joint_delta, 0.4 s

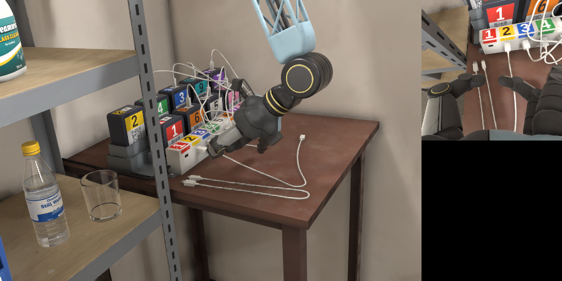R joints 9 79 4 126 -2 -71 99, 609 -33 70, 73 -3 -68, -21 -96 -18, 24, tips 0 -25 158, 30 122 159, 0 23 160, -30 125 157. Torso joints 820. Base. Camera 191 822 484, 43 -82 -37, -90 -43 -9

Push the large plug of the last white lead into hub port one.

R417424494476652753431500t500499500i500504496m500500500r500500500 B500500500
